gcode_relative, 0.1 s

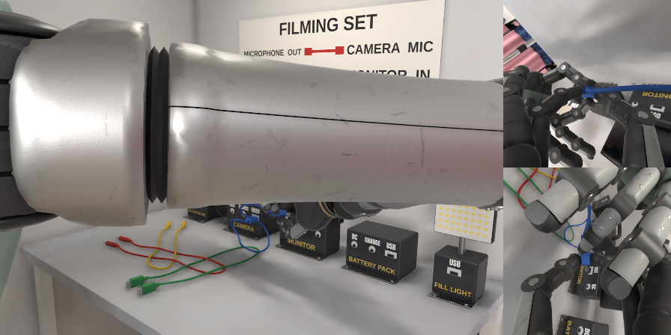R 674 24 133, 31 87 -38, 47 21 86, 9, tips 0 -17 145, 23 77 145, 0 10 147, -23 78 146. L 662 46 138, 8 -70 -71, 61 60 -52, 13, tips 0 18 143, 23 -79 145, 0 -13 144, -23 -78 145. Base. Camera -11 -515 395, 72 66 -20, 68 -74 0

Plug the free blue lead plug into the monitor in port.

T1 G91 G1 X0.0 Y0.0 Z0.0 A0.0 B0.0 C0.0 S20.4
T1 M100 (thumb) 0.0 -3.8 0.0
T1 M100 (index) 0.0 6.5 -3.5
T1 M100 (middle) 0.0 5.1 0.0
T1 M100 (ring) 0.0 7.0 -4.3
T2 G91 G1 X0.0 Y0.0 Z0.0 A0.0 B0.0 C0.0 S0.0
